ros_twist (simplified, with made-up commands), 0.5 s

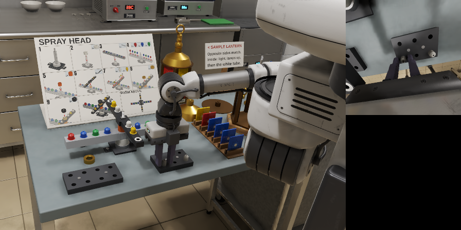R 582 -103 33, 0 1 -100, -37 -93 -1, 25. Base. Camera 76 507 590, 56 -69 -46, -75 -66 9

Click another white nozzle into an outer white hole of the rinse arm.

twist: {linear: {x: 0.001, y: -0.001, z: -0.006}, angular: {x: 0.00, y: 0.00, z: 0.00}}
gripper: {position: 0.000}
cmd_vel: {linear: {x: 0.000, y: 0.000}, angular: {z: 0.000}}
